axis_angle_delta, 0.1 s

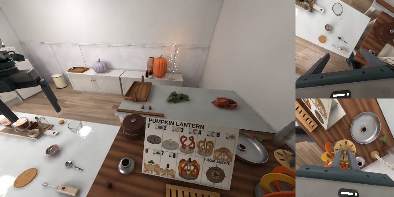R 375 -529 233, 1 0 -100, 64 -77 0, 26. L 419 472 352, 0 0 -100, 48 -88 0, 128. Base. Camera 141 6 636, 82 6 -56, 8 -100 0

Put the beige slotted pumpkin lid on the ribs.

right position: -7.1 -2.3 -1.6; rotation: 0.06 0.83 -0.55 0.9; gripper: 1.6
left position: 0.0 0.0 0.0
base: 0.0 0.0 0.0
